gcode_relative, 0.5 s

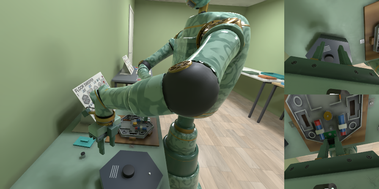R 252 43 92, 1 0 -100, -1 -100 0, 19. L 404 321 122, -1 0 -100, -55 -84 1, 40. Base. Camera 279 706 512, 1 -92 -38, -100 -3 6

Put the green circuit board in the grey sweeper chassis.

T1 G91 G1 X0.0 Y-0.3 Z0.0 A0.0 B0.0 C0.0 S0.2
T2 G91 G1 X0.0 Y-0.4 Z0.2
M100 (base) 0.0 -0.3 0.0
